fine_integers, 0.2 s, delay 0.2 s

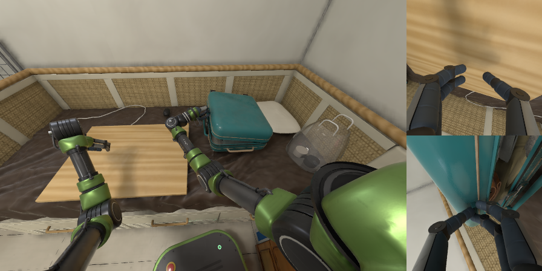R 757 -261 189, 38 -85 -37, 11 44 -89, 0, tips 0 -8 143, 12 11 147, -12 -2 144. L 692 339 140, 32 -29 -90, 23 95 -22, 30, tips 0 24 145, 12 -23 146, -12 -23 146. Base. Head -18 46. Camera 111 -23 700, 66 -21 -72, -31 -95 0
75703,-26081,18930,-1603,23136,-14812,0,0,-787,14344,1151,1145,14721,-1152,-153,14375,69245,33858,14007,2623,27433,-3734,3008,0,2418,14528,1152,-2276,14636,-1151,-2325,14615,0,0,0,-3131,8031

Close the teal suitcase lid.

75953,-25524,16327,-1899,22746,-15661,55,0,62,13992,1151,-548,13924,-1152,-675,14099,69251,33834,14008,2625,27434,-3726,3014,0,2483,14512,1152,-2264,14642,-1151,-2313,14621,7,7,3,-3127,8031
